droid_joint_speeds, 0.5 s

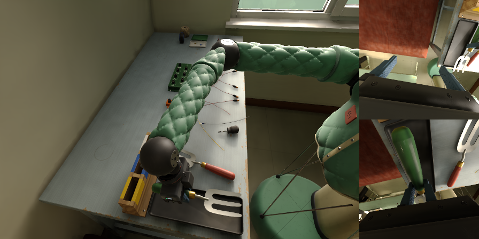R joints 95 -5 -89 79 111 -94 81, 639 342 121, -28 -2 -96, 7 -100 0, 24. L joints 5 108 10 112 112 -97 24, 569 596 294, 0 0 -100, 0 -100 0, 110. Torso joints 513. Camera 574 539 686, 22 -63 -74, -96 -28 -5

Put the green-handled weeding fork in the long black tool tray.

[-0.10, 0.00, -0.04, 0.00, -0.05, 0.05, -0.02, 1.00, -0.01, 0.00, 0.00, 0.00, 0.00, 0.00, 0.00, 0.00, 0.000]
